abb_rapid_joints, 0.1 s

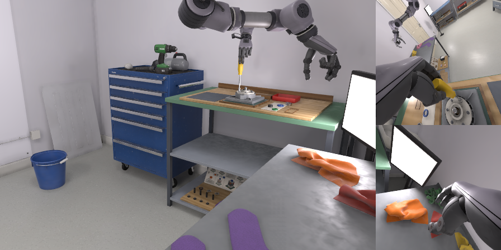R joints -21 28 114 11 -56 26, 380 -400 1121, 0 0 -100, 98 -18 0, 53, tips 15 13 124, 24 81 125, 5 81 126, -11 40 66, -27 38 59. L joints 13 32 79 67 -110 -109, 383 409 1104, -2 -2 -100, 36 93 -3, 19, tips 15 -28 124, 22 -63 126, 5 -61 125, -12 -43 56, -28 -40 51. Torso joints 795. Base. Camera -215 -1330 1243, 15 95 -29, 99 -15 1
T_ROB_R: MoveAbsJ [-21.4,28.1,114.5,10.8,-56.3,25.9], vmax, fine, tool0;
T_ROB_R: g_MoveTo 52.6;
T_ROB_R: Set_thumb [14.8,13.2,124.3];
T_ROB_R: Set_index [23.6,80.7,125.3];
T_ROB_R: Set_middle [5.0,80.9,125.7];
T_ROB_R: Set_ring [-11.3,39.7,66.0];
T_ROB_R: Set_little [-27.1,37.8,59.1];
T_ROB_L: MoveAbsJ [13.0,32.0,78.6,66.9,-109.7,-109.2], vmax, fine, tool0;
T_ROB_L: g_MoveTo 19.2;
T_ROB_L: Set_thumb [15.0,-27.8,124.1];
T_ROB_L: Set_index [21.9,-63.4,126.2];
T_ROB_L: Set_middle [5.0,-60.5,124.9];
T_ROB_L: Set_ring [-11.8,-42.7,55.6];
T_ROB_L: Set_little [-27.7,-40.0,50.8];
Set_torso [795.4];
Set_base [0.0,0.0,0.0];

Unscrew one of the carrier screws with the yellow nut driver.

T_ROB_R: g_MoveTo 52.9;
T_ROB_R: Set_thumb [15.4,12.5,124.1];
T_ROB_R: Set_index [23.8,81.2,125.3];
T_ROB_R: Set_middle [5.0,80.7,125.7];
T_ROB_R: Set_ring [-11.4,39.7,66.1];
T_ROB_R: Set_little [-27.1,37.8,59.2];
T_ROB_L: MoveAbsJ [12.8,32.1,78.9,67.0,-109.7,-109.0], vmax, fine, tool0;
T_ROB_L: g_MoveTo 4.3;
T_ROB_L: Set_thumb [20.6,-66.2,107.0];
T_ROB_L: Set_index [19.9,-38.2,116.0];
T_ROB_L: Set_middle [5.0,-44.3,116.7];
T_ROB_L: Set_ring [-11.6,-42.3,55.9];
T_ROB_L: Set_little [-27.4,-39.7,51.1];
